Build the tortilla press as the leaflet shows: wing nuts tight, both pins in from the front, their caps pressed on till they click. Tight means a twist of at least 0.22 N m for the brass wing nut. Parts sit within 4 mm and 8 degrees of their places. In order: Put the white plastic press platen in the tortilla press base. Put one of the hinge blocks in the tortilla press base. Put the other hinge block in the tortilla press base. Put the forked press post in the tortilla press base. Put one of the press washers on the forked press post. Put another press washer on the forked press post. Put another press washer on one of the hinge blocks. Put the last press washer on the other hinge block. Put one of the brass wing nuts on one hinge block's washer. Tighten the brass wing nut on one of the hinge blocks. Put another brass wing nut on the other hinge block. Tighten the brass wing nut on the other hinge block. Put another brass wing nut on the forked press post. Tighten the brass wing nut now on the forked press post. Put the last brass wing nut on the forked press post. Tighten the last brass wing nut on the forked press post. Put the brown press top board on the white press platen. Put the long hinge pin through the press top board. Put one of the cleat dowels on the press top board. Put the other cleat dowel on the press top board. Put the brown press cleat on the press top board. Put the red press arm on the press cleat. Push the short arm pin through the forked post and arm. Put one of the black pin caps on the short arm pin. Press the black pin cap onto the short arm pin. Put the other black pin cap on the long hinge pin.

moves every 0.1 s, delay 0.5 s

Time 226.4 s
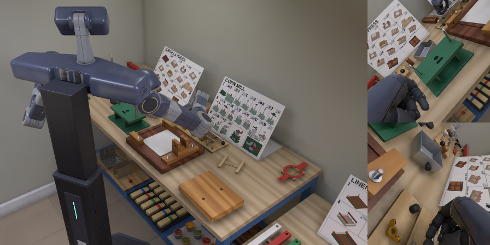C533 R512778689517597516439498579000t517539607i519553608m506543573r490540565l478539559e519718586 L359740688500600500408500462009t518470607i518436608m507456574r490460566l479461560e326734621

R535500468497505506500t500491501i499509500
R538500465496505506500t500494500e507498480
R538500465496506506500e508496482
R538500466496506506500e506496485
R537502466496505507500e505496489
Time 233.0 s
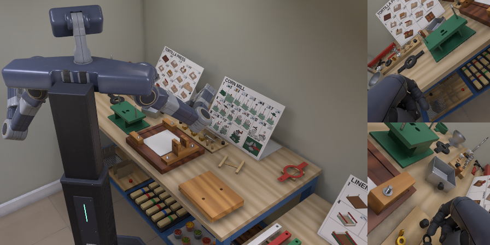C533 R504772683499600502419498559003t517534607i519559608m507544565r490542557l478541553e519718593 L326740669500600500422500438009t518470607i518436608m507456574r490460566l479461560e312734596

R458494469500484501500e497505494
R458496469499484501500e496505496
R458498469499485500500
R458500470500485500500
R459502470500485500500
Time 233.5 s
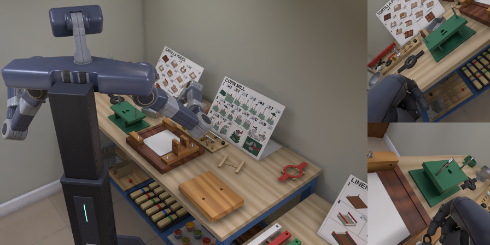C533 R482764667500600501406500534003t517534607i519559608m507544565r490542557l478541553e518721586 L326740670500600500422500438009t518470607i518436608m507456574r490460566l479461560e312734596

R460504469499485500500
R465506473499487500500e495504505
R473507479500490500500e496503505
R483506487500493500500
R493503494
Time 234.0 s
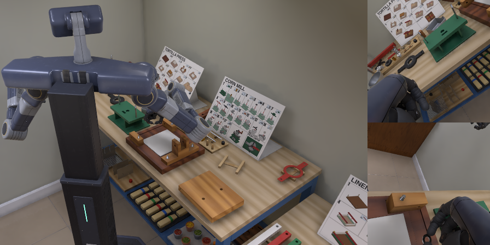C533 R459763651500600501400500505003t517534607i519559608m507544565r490542557l478541553e515725584 L326740670500600500422500438009t518470607i518436608m507456574r490460566l479461560e312734596

hold
hold
R502503499
R503507498t501505498i500496499
R502509498
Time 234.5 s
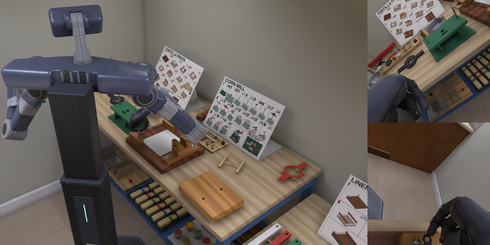C533 R444766640501600500401501486003t517534607i519559608m507544565r490542557l478541553e513727586 L326740670500600500422500438009t518470607i518436608m507456574r490460566l479461560e312734596

R501508499
R501506499
R501504499
R500503499
R499502500
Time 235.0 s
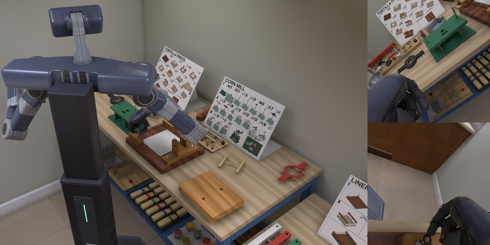C533 R445769640500600500401500486003t517534607i518559608m507544565r490542557l478541553e513727585 L326740670500600500422500438009t518470607i518436608m507456574r490460566l479461560e312734596

R499502500
R500502500
R500503499
R501504498
R501505498
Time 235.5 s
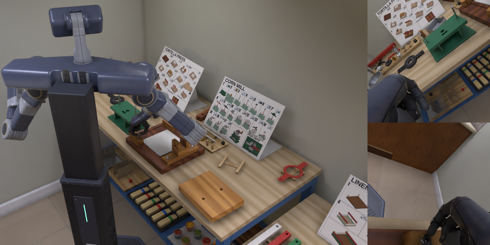C533 R445772640500600500401500486003t518534606i518559609m507544565r490542557l478541553e512728584 L326740670500600500422500438009t518470607i518436608m507456574r490460566l479461560e312734596

R500506499
hold
hold
R501500499
hold
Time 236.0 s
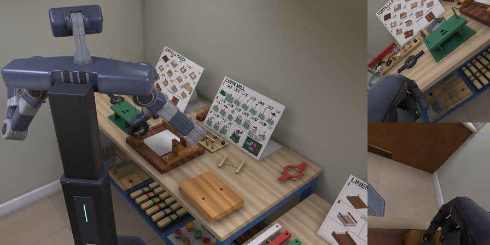C533 R445773640500600500401500486003t518534606i518559609m507544565r490542557l478541553e512728584 L326740670500600500422500438009t518470607i518436608m507456574r490460566l479461560e312734596

Rt501503498i501497498
Rt500501499i500499499
Rt500499500i500501500
Rt500497500i500502500
Rt500495502i500504500
Rt500497500i499505499m500499504r500499502l500500502
Rt500498500m500500506r500499504
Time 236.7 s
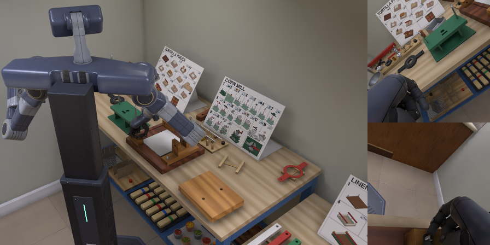C533 R445775640500600500401500486003t518534606i518559608m507544565r490542557l478541553e511729584 L326740670500600500422500438009t518470607i518436608m507456574r490460566l479461560e312734596

Rm500500506l501498505
R500498499m500500505
R500491499i500499500m500500504r500500502l501499504
R500484499i500499500r500500502l500500502
R500483499r500500502
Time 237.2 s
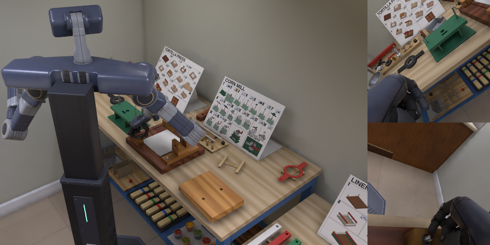C533 R445775640500600500401500486009t518530607i518564608m507544568r490541559l478541554e511729584 L326740670500600500422500438009t518470607i518436608m507456574r490460566l479461560e312734596

R500485499r500500502l500500501
R501491499r500500502
hold
hold
R500500499r500499501
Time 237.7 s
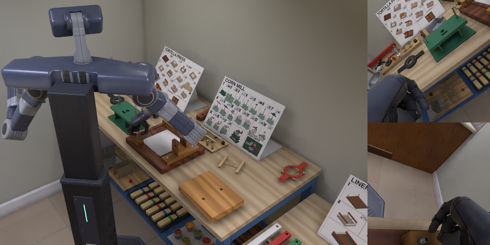C533 R445770640500600500401500486010t518530607i518564608m507544574r490541563l479539559e512728584 L326740670500600500422500438009t518470607i518436608m507456574r490460566l479461560e312734596

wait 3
R500500499
hold
hold
Rt500499501i500501502
Rt500493509i498509511
Rt501481517i497525517
Rt500469516i498534513
Rt499468508i500528505
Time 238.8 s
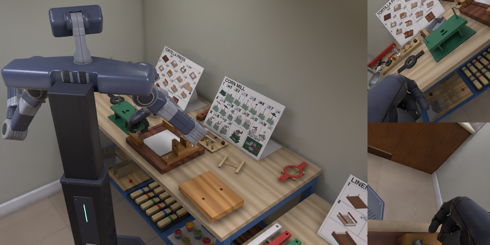C533 R445767640500600500401500486010t518529607i518564608m507544574r490540566l478539559e513727585 L326740670500600500422500438009t518470607i518436608m507456574r490460566l479461560e312734596

Rt498478501i501514500
Rt497489499i500507499
Rt498495499
hold
hold
R507488502500505500500t500512501i500492501
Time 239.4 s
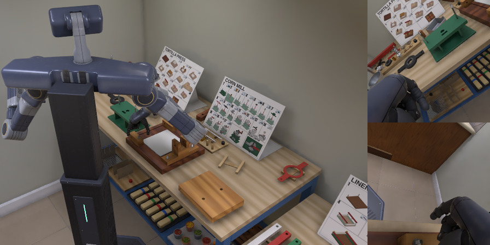C533 R445767640500600500401500486065t517493624i515602625m507544574r490540566l478539559e513727585 L326740670500600500422500438009t518470607i518436608m507456574r490460566l479461560e312734596

R516477507500510500500t500513501i500489501
R528472513500514500500t500514501i500488501
R536473517500517501500i500487500e512489491
R542478520500518500500i500486501
R545485522500518500500t499502498i500487500
R546491522500517500500t500508499i500488500
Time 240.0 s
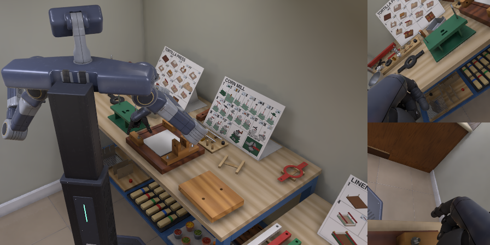C533 R448763642501600500400501493061t515495624i515598625m507544574r490540566l478539559e514726584 L326740670500600500422500438009t518470607i518436608m507456574r490460566l479461560e312734596

R547495523500517500500t500510500i500488500
R547499523501518500500t500511500i500488500e506492497
R547503523501518499500t500511500i500495500
R546507522500518499500t500510500i500496500
R544511522500517500500t500510500
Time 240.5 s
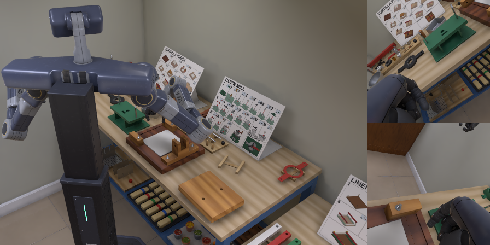C533 R471752653500600500403500526040t515507624i515578625m507544574r490540566l478539559e519721580 L326740670500600500422500438009t518470607i518436608m507456574r490460566l479461560e312734596

R543517521501517500500t500501499i500495499
R541522521501518499500t500505499i501491498m500500498r500500498l500500498e499501504
R537529518500518499500t500501500i500498500m500500501r500500501l501500500e497503504
R531534515500517499500t500507499i500496499m500500499r500500499l501500500e494507504
R521532510501514500500t500501501i499505501m500500501r500500501e493509503
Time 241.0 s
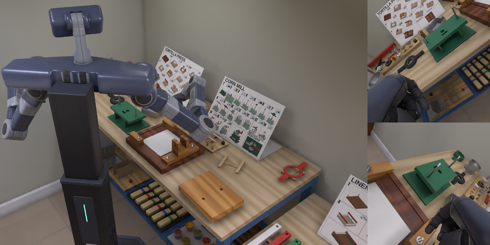C533 R496755666499600500417500556018t515523625i515568626m507544574r490540566l478539559e521719580 L326740669500600500422500438009t518470607i518436608m507456574r490460566l479461560e312734596

R512525506501510500500l500500501
R505514502501505499500
hold
R499500499
hold
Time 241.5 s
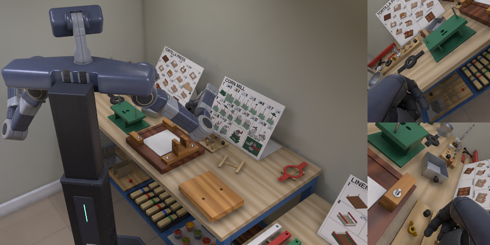C533 R515771676499600500439499579010t515528624i515562625m507544573r490540565l479539559e519721582 L326740670500600500422500438009t518470607i518436608m507456574r490460566l479461560e312734596

hold
hold
R499499499
hold
R499499499
hold
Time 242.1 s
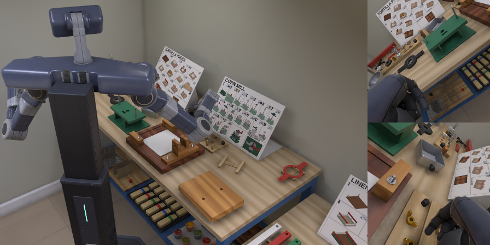C533 R516774676500600501442499582014t515526625i515566625m507544574r490540566l479539560e517723582 L326740670500600500422500438009t518470607i518436608m507456574r490460566l479461560e312734596

hold
R497499501500505500500
R494499502500510500500
R492499502500513500500
R491499502500516500500
R490499503500517500500
R490499504500517500500
R490499504500517500500e494506497
R489500503499517500500
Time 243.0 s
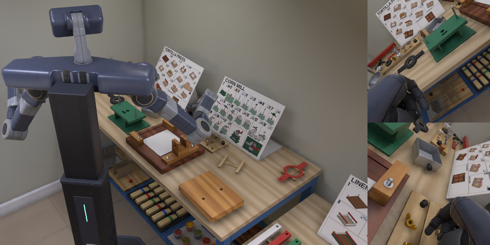C533 R514774677500600500450500587014t515526625i515566625m507544574r490540566l479539560e516725580 L326740670500600500422500438009t518470607i518436608m507456574r490460566l479461560e312734596

R490499503500517499500
R489499503500516500500
R491499502500513500500
R494500502500510500500
hold
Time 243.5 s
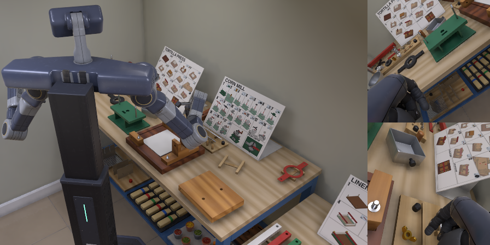C533 R509774679500600500480500598014t515526625i515566625m507544574r490540566l479539560e512729577 L326740670500600500422500438009t518470607i518436608m507456574r490460566l479461560e312734596

hold
hold
hold
hold
hold
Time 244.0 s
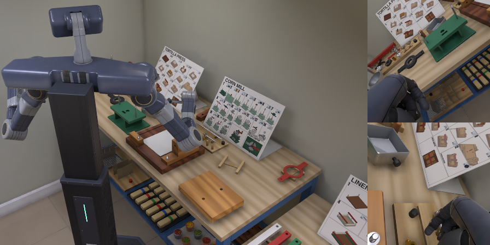C533 R504774681500600500505500600014t515526625i515566625m507544574r490540566l479539560e507733578 L326740670500600500422500438009t518470607i518436608m507456574r490460566l479461560e312734596

hold
R501499498
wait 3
R500512500
R500524500500498500500
R499526499e495503499
R500521499e497502499
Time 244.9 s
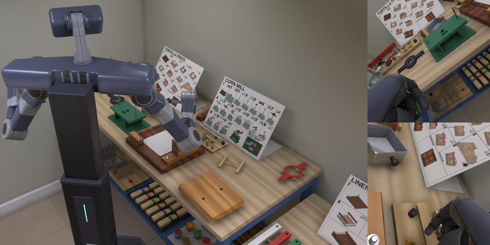C533 R505774681500600500505500600014t515526625i515566625m507544574r490540566l479539560e507733578 L326740670500600500422500438009t518470607i518436608m507456574r490460566l479461560e312734596

R501512499
R500504499
hold
Rt500501499
Rt500506499i500496500
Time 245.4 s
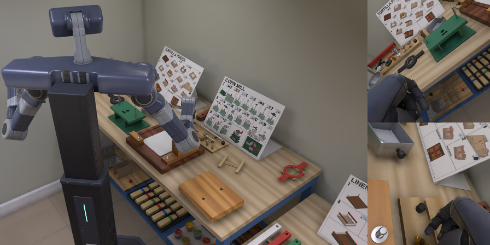C533 R505784681500600499503501600014t515526625i515566625m507544574r490540566l479539560e505734578 L326740670500600500422500438009t518470607i518436608m507456574r490460566l479461560e312734596

Ri501495500
Rt500504500
Rt500503501i501494500
Ri501494500
Rt500504500i501493500
Rt500506499i501492499
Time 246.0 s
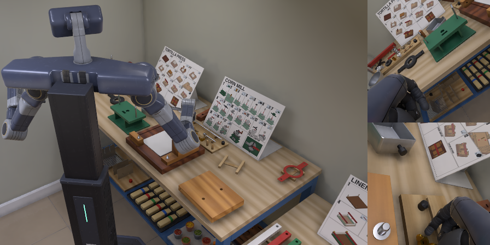C533 R505785682500600500503500600011t515529624i515565626m507544574r490540566l479539560e505735578 L326740670500600500422500438009t518470607i518436608m507456574r490460566l479461560e312734596

Rt500505499i501493498
Rt501510497i502488496m500500498r500500498l500500498
Rt502515495i503484494m500500497r500500497l501500497
R499500498i503484494
R499490497500499500500t501515495i502483494m500500497r500500497l501501497
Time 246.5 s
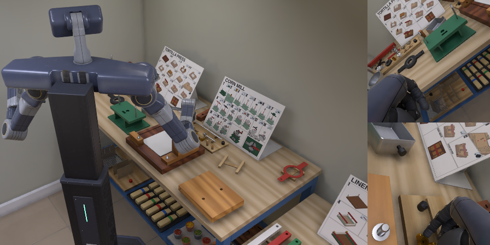C533 R505784682500600500503500600005t515533625i516562627m507544574r490540566l479539560e505735577 L326740669500600500422500438009t518470607i518436608m507456574r490460566l479461560e312734596

R498478497500498500500m500500497r500500497
R494469496500493500500t500506498i500494498m500500497l500500498
R488466494500487500500t501506498m500500497r500500497l500500498
R484468491500484500500t501507498m500500497l500500498
R480472489500484500500t502509497i502492497m500500497r500501497l500501498e514487499
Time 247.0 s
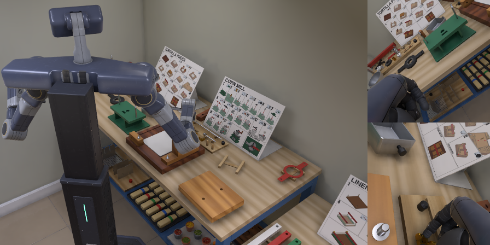C533 R505784681500600500503500600000t516539623i518554624m507544571r490540563l479539557e505735577 L326740670500600500422500438009t518470607i518436608m507456574r490460566l479461560e312734596

R475479487500484500500t502510496i502491496m500500497l500501498
R473486486500484500500i502490496m500500497r500501498
R477492488499487500500t501511496m500501498r500501499l500501498
R483497491499491500500r500501499
R490499494500495500500l500501499
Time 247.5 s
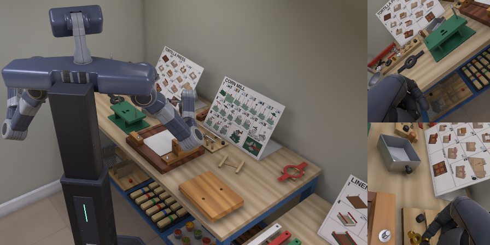C533 R499768678500600501483499599000t515539623i517553624m507544566r490540559l479540554e511729576 L326740670500600500422500438009t518470607i518436608m507456574r490460566l479461560e312734596

hold
R500500499500500501500t502510497i501489496r499501499
hold
hold
R504499501501504502500
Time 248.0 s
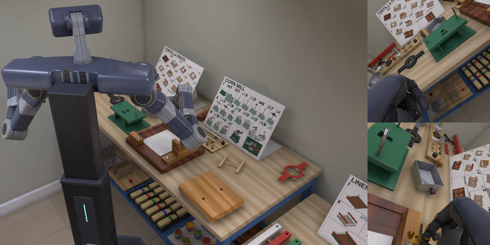C533 R487763673501600500461500592000t515540623i517553624m507545563r490541557l478541551e512728575 L326740670500600500422500438009t518470607i518436608m507456574r490460566l479461560e312734596

R508499502502507504500
R509499502503508504500
R507499501503508503500
R504499500
hold
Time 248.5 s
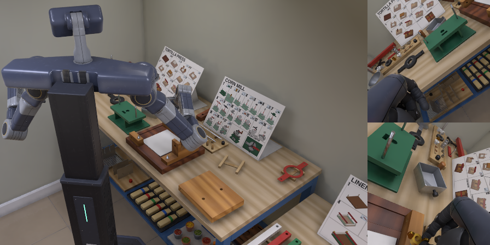C533 R487763673500600500461500592000t515540623i517553624m507545563r490542556l478542551e512729575 L326740670500600500422500438009t518470607i518436608m507456574r490460566l479461560e312734596

hold
hold
R500502499497500503500
R500505498495500506500
R500506498
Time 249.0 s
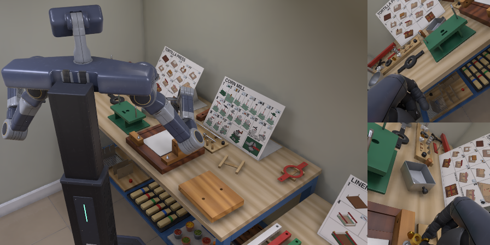C533 R490763674495600504472494596000t515540623i517553624m507545563r490542556l478542551e509731572 L326740670500600500422500438009t518470607i518436608m507456574r490460566l479461560e312734596

R501506499
R500505499
R500504499
R500504500
R501503500
R500503500
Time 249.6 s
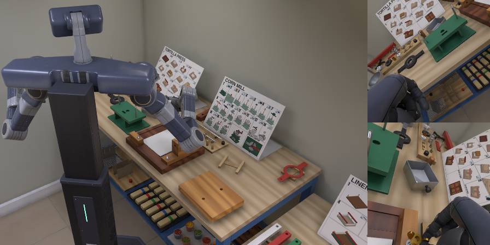C533 R490765674490599500472497596000t515540623i517553624m507545563r490542556l478542551e509731574 L326740670500600500422500438009t518470607i518436608m507456574r490460566l479461560e312734596

R500504499
R500504498
R500504498
hold
hold
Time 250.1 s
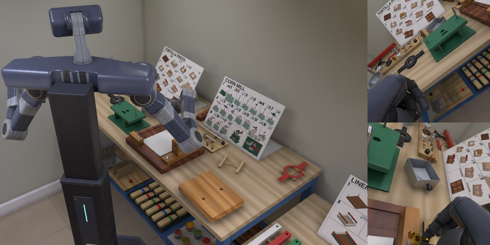C533 R490767674490599500472497596000t515540623i517553624m507545563r490542556l478542551e509731574 L326740670500600500422500438009t518470607i518436608m507456574r490460566l479461560e312734596

hold
Rt501506498i501494498
Rt500499500i500499500
Rt500498500i500501500
Rt500497500i500503500
